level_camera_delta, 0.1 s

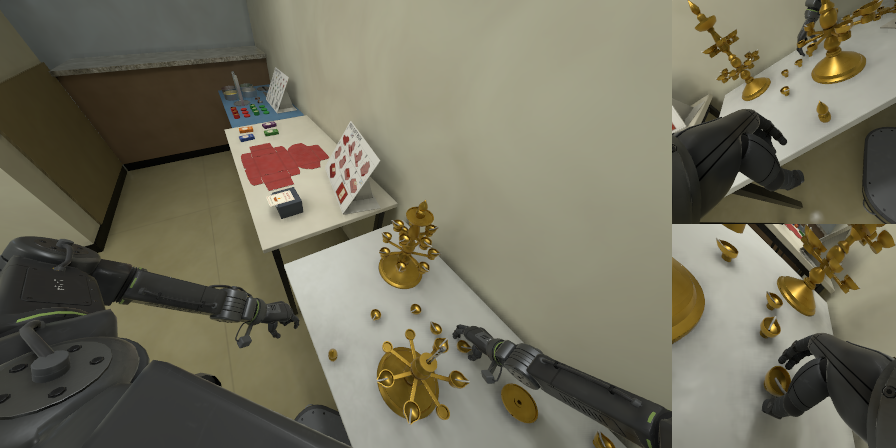R 398 765 214, 0 100 0, -27 0 96, 50, tips 12 8 105, 20 70 105, 6 71 106, -9 34 55, -18 33 50. L -144 684 233, 10 98 -19, -88 0 -48, 25, tips 13 -13 105, 13 -66 105, 5 -37 62, -9 -34 55, -18 -33 49. Base. Camera 1512, 0 72 70, 100 0 0

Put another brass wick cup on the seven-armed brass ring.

R500500500500500500494t500505500i500495500m500495500r500500500l500500500 L500500500500500500501t500500500m500500500r500500500l501500499
